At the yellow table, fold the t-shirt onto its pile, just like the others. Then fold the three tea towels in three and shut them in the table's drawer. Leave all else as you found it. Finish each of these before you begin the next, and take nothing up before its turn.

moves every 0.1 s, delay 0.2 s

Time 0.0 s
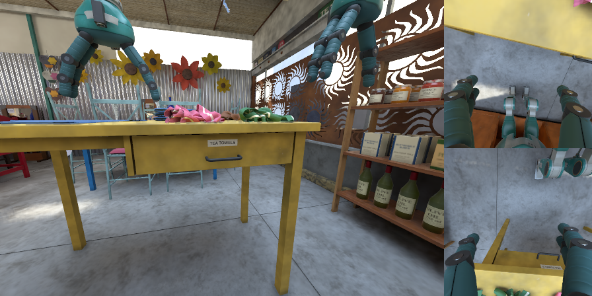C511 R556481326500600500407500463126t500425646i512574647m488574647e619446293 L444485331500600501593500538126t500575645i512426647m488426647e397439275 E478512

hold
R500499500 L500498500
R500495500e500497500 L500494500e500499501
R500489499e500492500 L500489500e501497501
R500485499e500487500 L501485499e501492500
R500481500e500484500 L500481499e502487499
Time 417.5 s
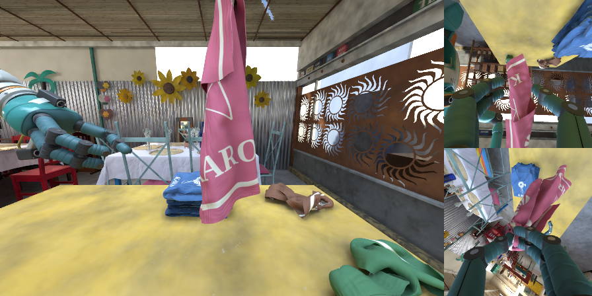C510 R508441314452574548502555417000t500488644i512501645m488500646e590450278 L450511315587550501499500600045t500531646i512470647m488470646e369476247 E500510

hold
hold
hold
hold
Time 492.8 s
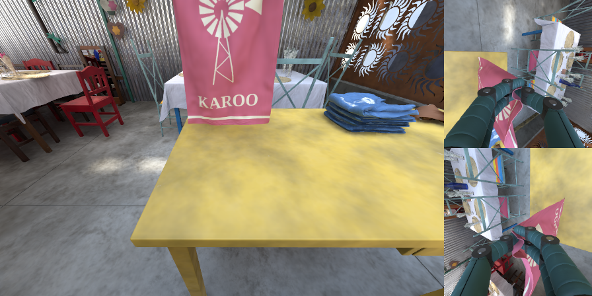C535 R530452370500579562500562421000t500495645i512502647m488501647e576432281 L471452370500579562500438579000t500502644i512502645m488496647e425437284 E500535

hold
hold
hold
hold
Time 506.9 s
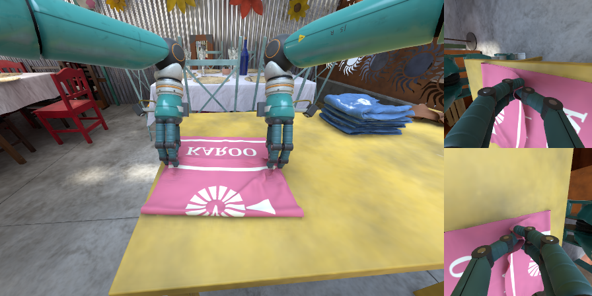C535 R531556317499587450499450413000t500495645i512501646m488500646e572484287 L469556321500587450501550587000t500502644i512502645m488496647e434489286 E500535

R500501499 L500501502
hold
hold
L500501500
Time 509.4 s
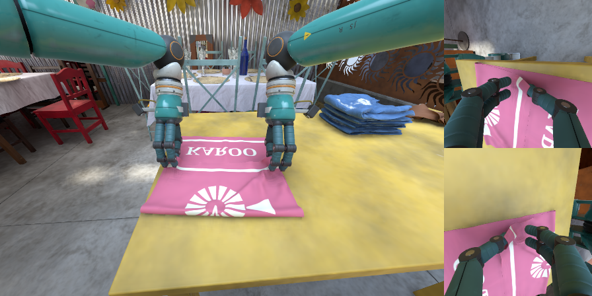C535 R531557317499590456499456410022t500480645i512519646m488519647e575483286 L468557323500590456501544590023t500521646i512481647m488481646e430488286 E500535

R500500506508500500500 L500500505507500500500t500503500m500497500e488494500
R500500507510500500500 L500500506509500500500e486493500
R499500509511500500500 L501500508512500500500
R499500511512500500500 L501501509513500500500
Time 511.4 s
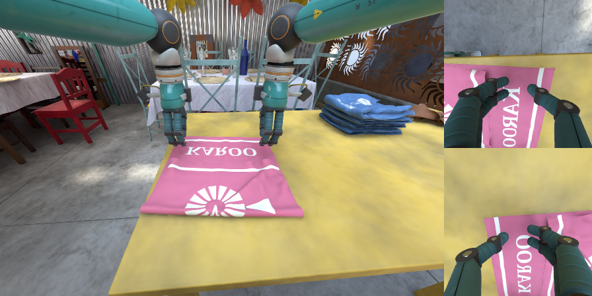C535 R530552342500600500499500400030t500476645i512523646m488523647e577476287 L470552345500600500501500600030t500524646i512477647m488477647e424482287 E500535

R500492510 L500492510
R500491510 L500491510
R500492508 L500492509
R500494506 L501494507
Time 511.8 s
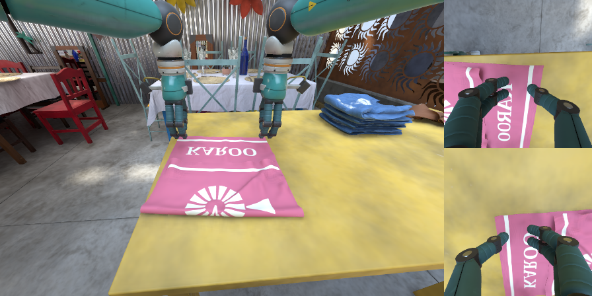C535 R530549346500600500499500400030t500476645i512523646m488523647e574475288 L470549349500600500501500600030t500524646i512477647m488477647e428480288 E500535

R500496505 L500495505
R500496504 L500496504
hold
L500500500
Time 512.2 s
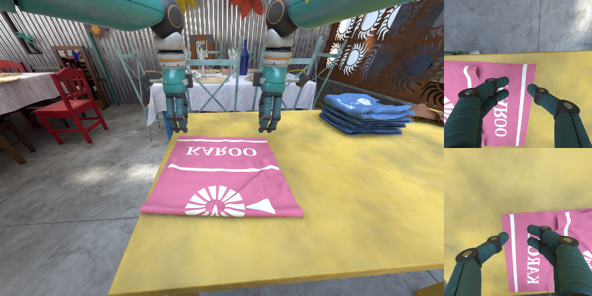C535 R530546349500600500499500400030t500476645i512523646m488523647e572474288 L470546352500600500501500600030t500524646i512477647m488477647e431479288 E500535

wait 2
R500502501 L499502501
R500505502 L499505501
R501508502 L499508502
R501510503 L499510503
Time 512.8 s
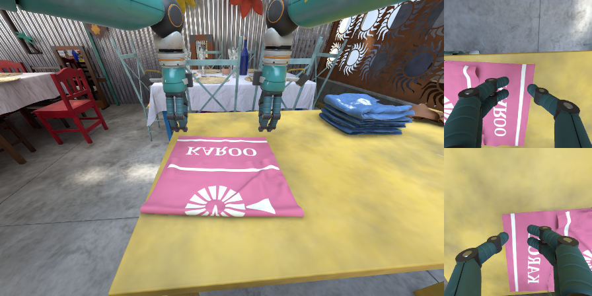C535 R530547349500600500499500400030t500476645i512523646m488523647e571475289 L469547352500600500501500600030t500524646i512477647m488477647e431479288 E500535

R501513504 L498512504
R500516505 L497514505
R500514505 L498513504
R501511504 L499511503
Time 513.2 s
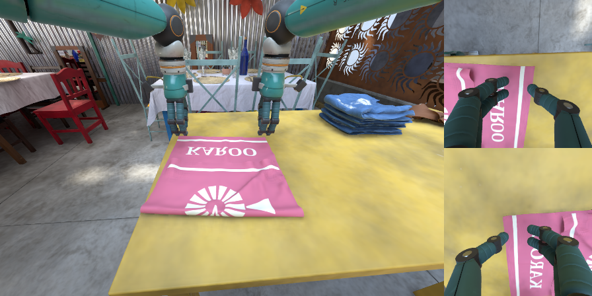C535 R530553351500600500499500400030t500476645i512523646m488523647e568478289 L469552353500600500501500600030t500524646i512477647m488477647e435482288 E500535

R501508503 L499508502
R500506501 L499506501
R499503501 L499503501
hold
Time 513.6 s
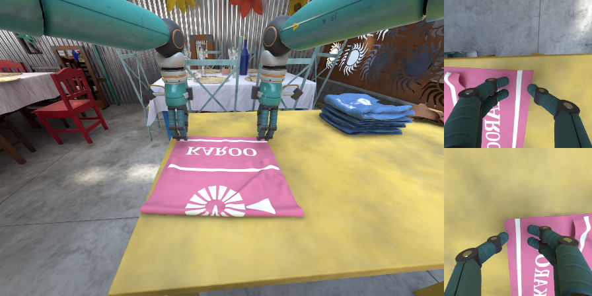C535 R531556352500600500499500400030t500476645i512523646m488523647e565480288 L468556354500600500501500600030t500524646i512477647m488477647e437484288 E500535

R500500500
hold
R501501500
R501502500 L500501500
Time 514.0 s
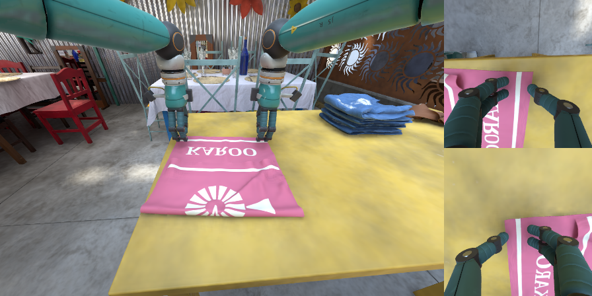C535 R530557352500600500499500400030t500476645i512523646m488523647e565480288 L468556355500600500501500600030t500524646i512477647m488477647e438484288 E500535

R500504500 L500504500
R500507500 L500508500
R500510500 L500509500
R500508500 L500507500
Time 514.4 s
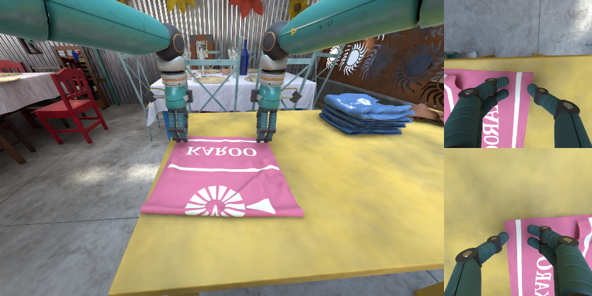C535 R531559352500600500499500400030t500476645i512523646m488523647e565481288 L468559355500600500501500600030t500524646i512477647m488477647e438485288 E500535

R499505500 L500505500
L500506500
hold
Ri500501501 Lt500501500
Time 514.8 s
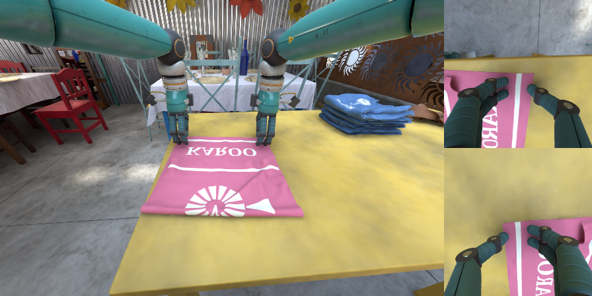C535 R531561352500600500499500400030t500476645i512522646m488523646e563483288 L468559355500600500501500600030t500523645i512477647m488477646e440486288 E500535

hold
Rt500504500i500498501m500497500 L500505500t500497500i500504500m500504500
R500503501t500505500i500497501m500496500 L500504500t500496500i500505500
Ri500497501 L500503500m500504500
Rt500505500i500497501m500496501 Lt500496500i500504500m500504500
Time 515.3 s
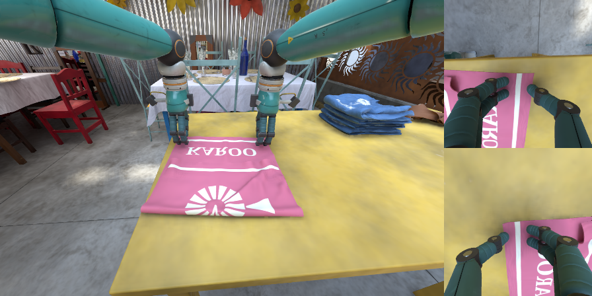C535 R531561352500600500499500400025t500479645i512521646m488520646e563483288 L468559355500600500501500600026t500522645i512479646m488479646e440486288 E500535

Rt500505500i500497500m500496500 Li500504500m500504500
Rt500505500i500496500m500496500 Lt500496500i500504500m500504500
Rt500505500i500496501m500495500 Lt500497501i500504501m500504501
Rt500504500 Lt500497501i500504501m500504501
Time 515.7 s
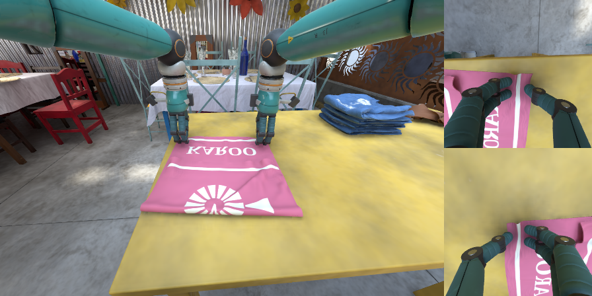C535 R530561352500600500499500400015t500484645i512517646m488516646e563483288 L468559355500600500501500600018t500518645i512484646m488483646e439486288 E500535

Rt500504500i500497501m500496500 Lt500496500i500504500m500504500
Rt500505500i500496500m500496500 Lt500495500i500505500m500506500
Rm500496500 Lt500495500i500505500m500506500
Rt500504500i500497501m500496500 Lt500496500i500505500m500505500
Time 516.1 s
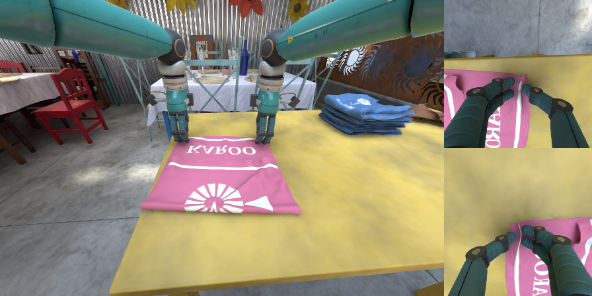C535 R530561352500600500499500400005t500490645i512513646m488512646e563483288 L468559355500600500501500600009t500514645i512488647m488488647e439486288 E500535

Rt500504500i500497501m500496500 Lt500495500i500505500m500505500
Rt500505500i500496501m500496500 Lt500495500i500505500m500505500
Rt500506500i500496500m500495500 Li500505500m500505500
Rt500506499i500495500m500495500 Lt500500499i500506500m500506500
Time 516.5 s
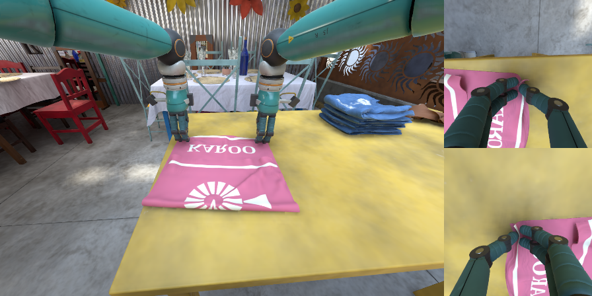C535 R531560352500600500499500400000t500493646i512510647m488507647e564483288 L468559355500600500501500600000t500509646i512493647m488494647e439486288 E500535

Rt500502499i500499500m500494500 Lt500498499i500502499m500502499
Ri500500499m500493499 Lt500488495i500509496m500508496
Rt500513494i500492497m500491496 Lt500478489i500515492m500514492
Rt500522488i500485493m500485492 Lt500473485i500520489m500519490
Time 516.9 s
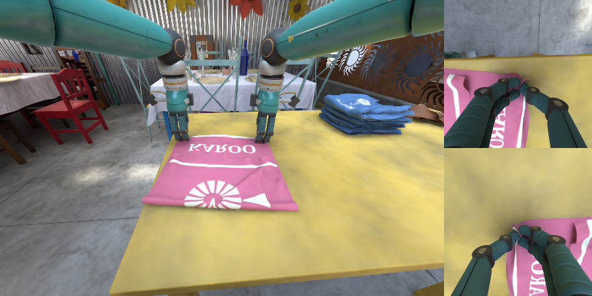C535 R530560352500600500499500400000t500493647i512509647m488505648e564483288 L468559355500600500501500600000t500510646i512495647m488497647e439486288 E500535

Rt500529483i500480490m500480488
Lm500518490
Rm500480489
Rt500526484
hold
R500501500 L499502500
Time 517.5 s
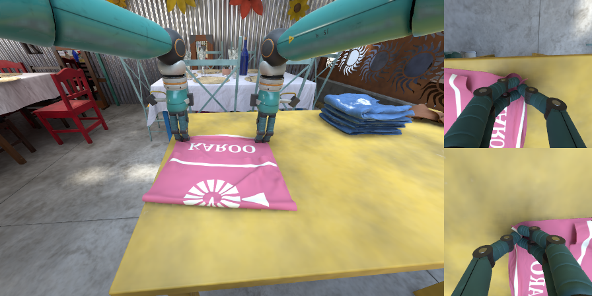C535 R531560353500600501499501400000t500495646i512507646m488505647e564483288 L468559355500600500501500600000t500508645i512495647m488498646e439486288 E500535

R500498499 L499500500
R500494499 L499496500
R501489499 L499493499
R501486496501500500500 L500489497501500500500
R501485494502500500500 L501487494502500500500t500477486e479490500
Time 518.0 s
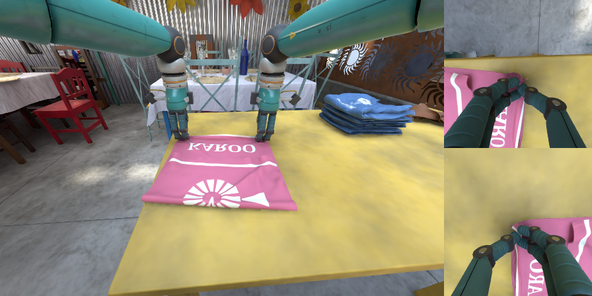C535 R531558352500600500499500400000t500496646i512507646m488505647e566481288 L468557355500600500501500600000t500506645i512494647m488502644e437485288 E500535

R500485492503500500500 L500486491504500500500m500510494e473489499
R499486491504500500500 L500487489504500500500e471491497
R499486489505500500500 L499488488504500499500e473493496
R500489487505500500500 L499490487505500499500
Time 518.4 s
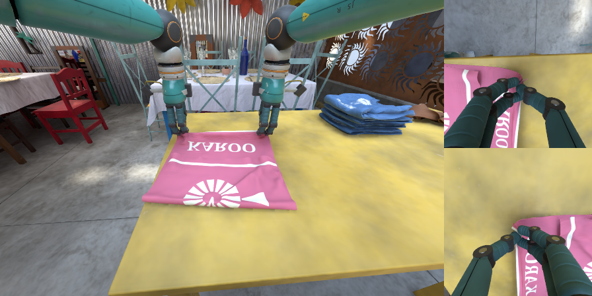C535 R531551349500600506499506400000t500496646i512507646m488505647e574476288 L468551351500600506501494600000t500505645i512494647m488504643e427480288 E500535

R500488487506500500500 L499488486506500500500
R500491485506500500500 L500490484506500500500
R500492484507500501500 L500492484507500500500
R500492484507500501500 L500492483507500500500
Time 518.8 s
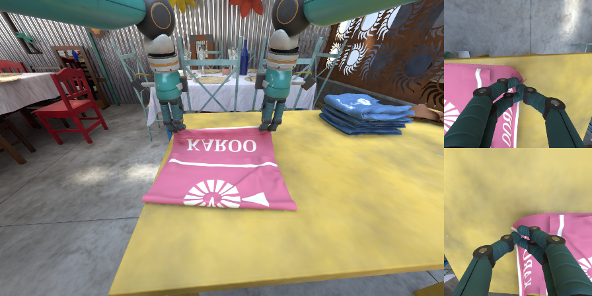C535 R531546343501599515499515401000t500496646i512507646m488505647e584471286 L468546345500599515501485599000t500505645i512494647m488504643e415478285 E500535

R500494483507500500500 L500494482507500500500
R500495483507500500500 L500495482507500499500
R500496482507500500500e513492495 L500497482507500499500
R500498482507500500500 L500498482507500500500
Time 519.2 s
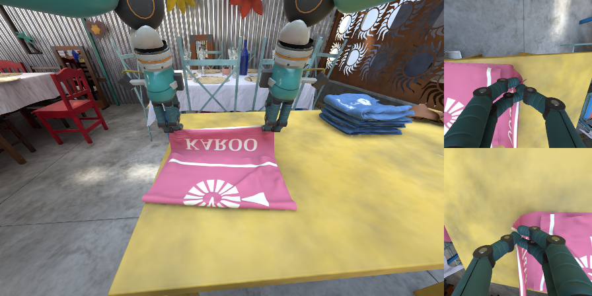C535 R530542337500596526499526404000t500496646i512507646m488505647e592468283 L468542338500596526501474596000t500505645i512494647m488504643e406476282 E500535

R500499482507500500500 L500499481507500500500
R500500482507500500500 L500499481507500500500
R500501482507500500500 L499502481506500500500
R500503482506500500500 L499504482506500500500
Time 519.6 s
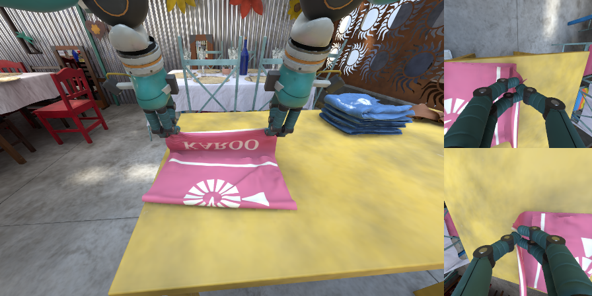C535 R530541329500593537499537407000t500496646i512507646m488505647e597466280 L468541330501593537501463593000t500505645i512494647m488504643e400475279 E500535

R499506482506500500500 L500505482506500500500
R500508483506500499500 L500506482506500500500
R500508484506501499500 L499508483506500500500
R500509484505501500500 L500509483506500500500
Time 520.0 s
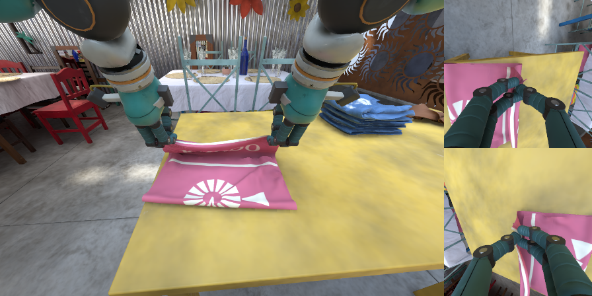C535 R530543321501588547499547412000t500496646i512507646m488505647e599468279 L468543322501588547501453588000t500505645i512494647m488504643e397478277 E500535

R500510484505500500500e501508498 L500510484505500500500
R501511485505500500500 L501511485504500500500
R500512486504500500500 L501512485504500500500
R500513486503500500500 L500513485504500500500
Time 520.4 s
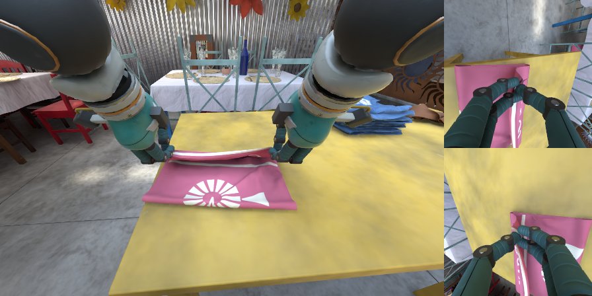C535 R530547315501585553499553415000t500496646i512507646m488505647e600473278 L468547316501585553501447585000t500505645i512494647m488504643e395482275 E500535

R500513487503500500500 L499513486503500500500
R500512488503500500500 L500512487502500500500
R500511489 L500511489
R500510491 L500509491
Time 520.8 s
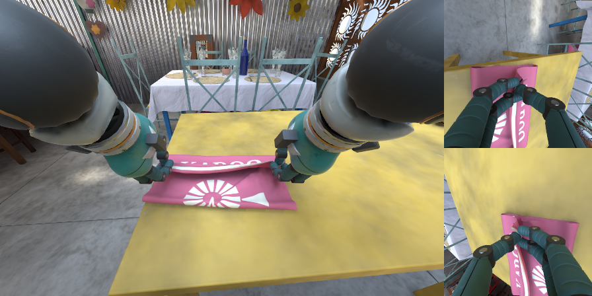C535 R530552309500582557499557418000t500496646i512507646m488505647e600479277 L468553310501582557501443582000t500505645i512494647m488504643e395488273 E500535

R499507494 L500507493
R499505496 L500505496
R500503498 L500503498
hold
